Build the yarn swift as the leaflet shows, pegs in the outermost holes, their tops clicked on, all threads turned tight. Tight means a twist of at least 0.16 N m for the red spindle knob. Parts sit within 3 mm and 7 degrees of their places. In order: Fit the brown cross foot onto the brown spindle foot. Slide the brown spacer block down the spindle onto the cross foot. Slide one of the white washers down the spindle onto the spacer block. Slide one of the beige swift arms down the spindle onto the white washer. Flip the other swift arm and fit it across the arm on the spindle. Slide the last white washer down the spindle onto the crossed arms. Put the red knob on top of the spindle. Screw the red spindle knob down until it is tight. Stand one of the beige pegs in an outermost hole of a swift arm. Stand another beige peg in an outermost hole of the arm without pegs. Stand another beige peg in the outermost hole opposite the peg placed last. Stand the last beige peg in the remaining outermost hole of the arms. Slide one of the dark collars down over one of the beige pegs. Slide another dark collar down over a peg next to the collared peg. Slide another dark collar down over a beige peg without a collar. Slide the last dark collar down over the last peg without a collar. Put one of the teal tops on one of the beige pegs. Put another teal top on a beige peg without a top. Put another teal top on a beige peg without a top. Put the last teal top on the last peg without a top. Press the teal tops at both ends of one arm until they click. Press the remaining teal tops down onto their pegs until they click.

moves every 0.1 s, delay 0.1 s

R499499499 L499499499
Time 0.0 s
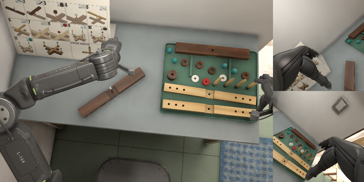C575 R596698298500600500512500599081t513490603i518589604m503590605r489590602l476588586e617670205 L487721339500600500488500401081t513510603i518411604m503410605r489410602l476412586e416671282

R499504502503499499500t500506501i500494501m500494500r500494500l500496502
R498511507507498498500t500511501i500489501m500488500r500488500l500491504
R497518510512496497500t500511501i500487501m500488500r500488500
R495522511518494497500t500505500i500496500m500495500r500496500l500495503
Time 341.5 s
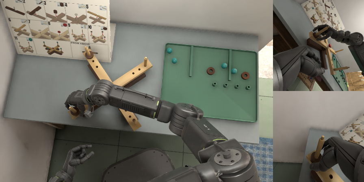C575 R444761299478589459412500547029t513511605i513568606m506537557r491535549l481534545e544714282 L461756261591499540536459416008t512475605i513446606m506463562r492467555l482467550e432708161

Rr501499503
R501497499l500500501
R501486499r500499503
R502472499r500500502l501499502
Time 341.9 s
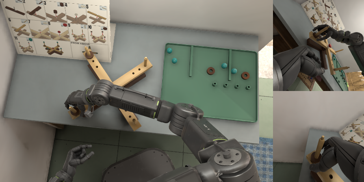C575 R444761299478589459412500547031t513509605i513569605m505537562r492534553l481534548e544714282 L461756261591499540536459416008t512475605i513446606m506463562r492467555l482467550e432708161

R503454500501501500500
R507441501500502500500
R520439506500506500500
R536446511500511500500
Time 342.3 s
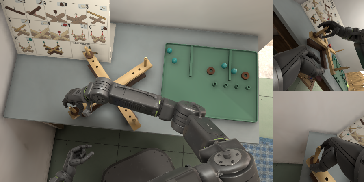C575 R444750299478589460412500548031t513509605i513569605m505537562r492533555l482533550e546713284 L461756261591499540536459416008t512475605i513446606m506463562r492467555l482467550e432708161

R553465516500515500500
R565484519500519501500
R571500521499521500500
R573509521499521500500
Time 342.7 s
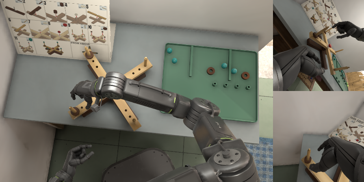C575 R457736304472589464420499559031t513509605i513569605m505537562r492534555l482533550e559713285 L461756261591499540536459416008t512475605i513446606m506463562r492467555l482467550e432708161

R573514521499522500500
R573516521500522500500
R573517521500522500500
R573517521500522500500
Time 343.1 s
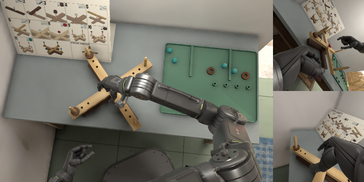C575 R478739311464588470436499576031t513509605i513569605m505537562r492534555l482533550e579713278 L461756261591499540536459416008t512475605i513446606m506463562r492467555l482467550e432708161

R573517521500522499500
R573517521500522499500
R573516521500522499500
R573517521500522500500
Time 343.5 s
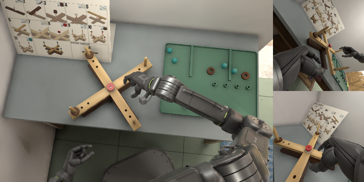C575 R500745318458588479455500589031t513509605i513569605m505537562r492534555l482533550e595709269 L461756261591499540536459416008t512475605i513446606m506463562r492467555l482467550e432708161

R573517521500522500500
R573517521501522499500e531480473
R572517522501522499500
R572517522501522499500
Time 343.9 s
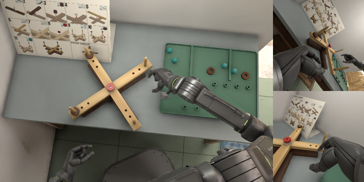C575 R522749325454588489477500597031t513509605i513569605m505537562r492534555l482533550e607703261 L461756261591499540536459416008t512475605i513446606m506463562r492467555l482467550e432708161

R572517522500523499500
R573517521500523500500
R573517521500523500500
R573517521500523499500
